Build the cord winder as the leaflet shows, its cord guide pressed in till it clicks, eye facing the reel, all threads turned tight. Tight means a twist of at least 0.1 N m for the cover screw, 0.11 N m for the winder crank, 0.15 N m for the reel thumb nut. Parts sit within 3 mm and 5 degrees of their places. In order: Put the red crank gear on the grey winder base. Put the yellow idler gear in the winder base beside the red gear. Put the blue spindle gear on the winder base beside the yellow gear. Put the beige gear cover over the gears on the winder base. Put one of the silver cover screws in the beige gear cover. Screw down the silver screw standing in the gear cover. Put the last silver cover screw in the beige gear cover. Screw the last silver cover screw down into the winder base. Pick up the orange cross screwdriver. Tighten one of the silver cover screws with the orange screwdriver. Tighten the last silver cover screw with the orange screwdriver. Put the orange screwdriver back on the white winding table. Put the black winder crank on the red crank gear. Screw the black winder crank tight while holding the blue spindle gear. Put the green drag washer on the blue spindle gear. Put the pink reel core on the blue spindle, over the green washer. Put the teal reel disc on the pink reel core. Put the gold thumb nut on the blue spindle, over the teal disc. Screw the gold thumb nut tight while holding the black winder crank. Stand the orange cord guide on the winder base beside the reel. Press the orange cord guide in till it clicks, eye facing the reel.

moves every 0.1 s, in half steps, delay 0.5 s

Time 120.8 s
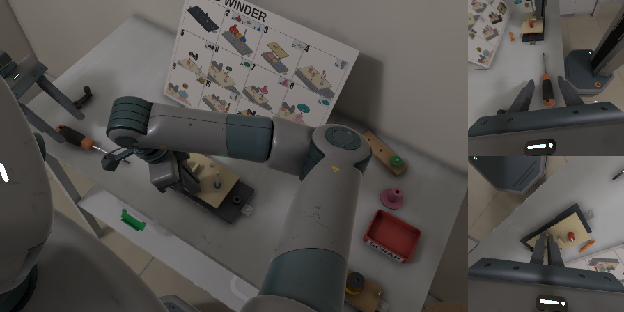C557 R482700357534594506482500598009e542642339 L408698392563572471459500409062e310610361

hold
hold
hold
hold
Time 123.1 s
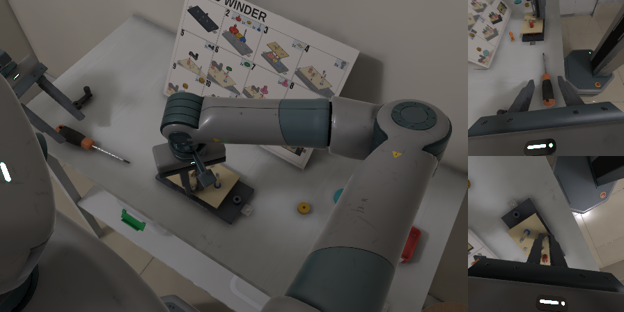C557 R481701357500600502417501444017e562619334 L408698392563572471459500409062e310610361

R500498497500348500500
R500498497500348500500
R502498499500348500500
R500498497500348500500e493480505
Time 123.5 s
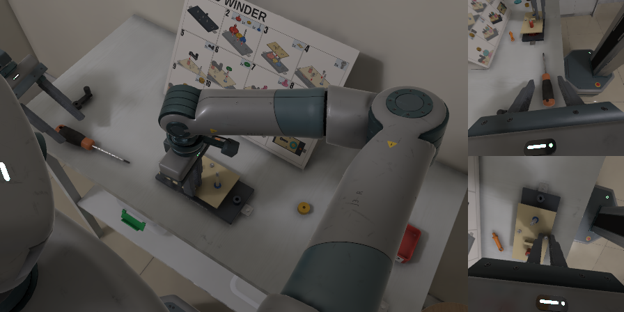C557 R481701357500600500473500404017e560614335 L408698392563572471459500409062e310611361

R500500497500348500500
R500498497500348500500
R500498497500348500500
R500498497500348500500e489480505
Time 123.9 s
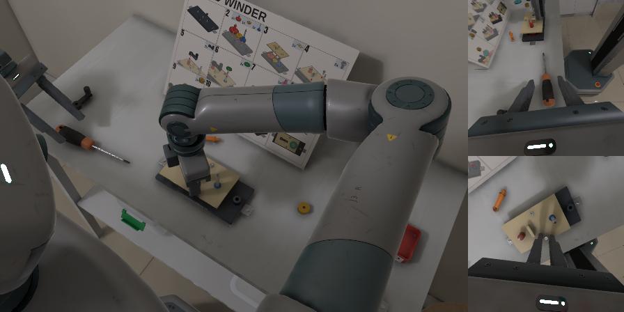C557 R480701357500600500552500415017e560611336 L408698392563572471459500409062e310611360

R500498497500348500500
R500498497500348500500e489474505
R500498497502348499500e481464508
R500498497500348500500
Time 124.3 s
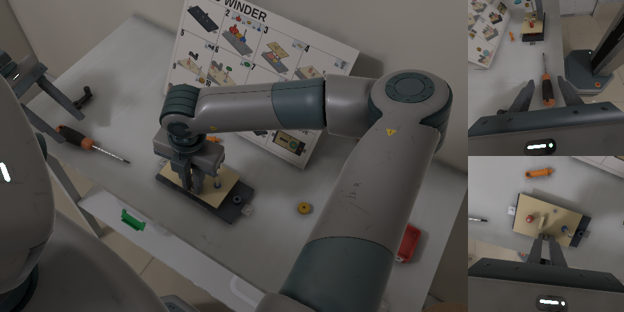C557 R481701357500600500598500480017e559608336 L408698392563572471459500409062e310610361

R500500497500370500500
R502498499500412500500
hold
hold
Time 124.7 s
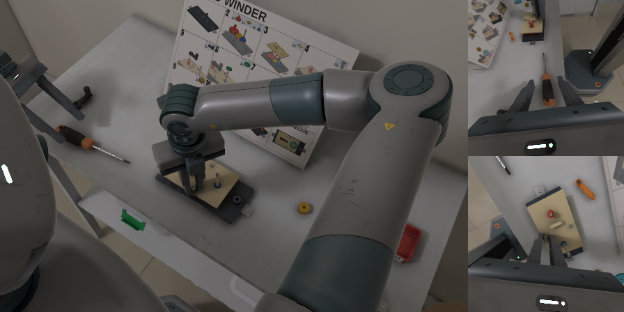C557 R480701357500600500581500558017e558603337 L408698392563572471459500409062e310611360

hold
hold
hold
R499498498500500500483
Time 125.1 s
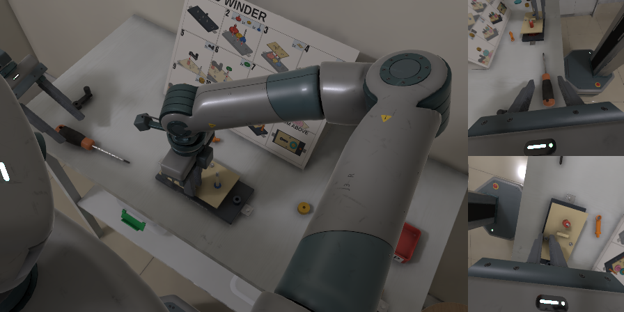C557 R481701357500600500536500593017e557601337 L408698392563572471459500409062e310610361

hold
hold
hold
R499498498500520500500
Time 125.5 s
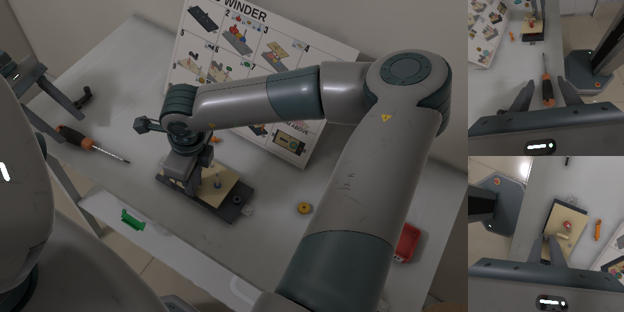C557 R481701357500600500535500594017e557601337 L408698392563572471459500409062e310610361

R499498498500564500500
R499498498501608502500e502506499
R499498498503636500500
R499498498503648500500
R499498498500652500500
